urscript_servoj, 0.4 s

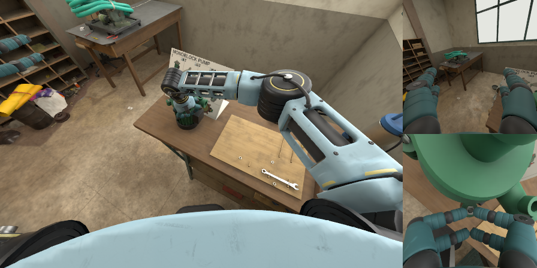R joints 87 0 -101 65 -106 82 -38, 552 19 190, 26 -16 -95, 26 -94 23, 7, tips 19 -11 108, 19 12 110, -19 8 107, -19 -8 107. L joints -7 48 47 137 -128 60 -83, 477 426 527, 100 4 -7, 3 -99 -14, 112, tips 19 66 131, 19 -66 131, -19 -66 131, -19 66 131. Torso joints 768. Base. Camera 123 -3 674, 53 -4 -84, -8 -100 0
servoj([1.5251, -0.0075, -1.7634, 1.1365, -1.8442, 1.4272, -0.6690]) # right
rq_move(238) # right
set_thumb([0.019, -0.011, 0.108]) # right
set_index([0.019, 0.012, 0.110]) # right
set_middle([-0.019, 0.008, 0.107]) # right
set_ring([-0.019, -0.008, 0.107]) # right
servoj([-0.1271, 0.8309, 0.8235, 2.3929, -2.2286, 1.0439, -1.4456]) # left
rq_move(0) # left
set_thumb([0.019, 0.066, 0.131]) # left
set_index([0.019, -0.066, 0.131]) # left
set_middle([-0.019, -0.066, 0.131]) # left
set_ring([-0.019, 0.066, 0.131]) # left
set_torso([0.768])
set_base([0.000, 0.000, 0.0000])

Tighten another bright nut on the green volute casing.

servoj([1.5453, 0.0108, -1.7838, 1.1462, -1.8144, 1.4117, -1.0818]) # right
set_thumb([0.019, -0.012, 0.108]) # right
set_base([0.000, 0.000, 0.0002])
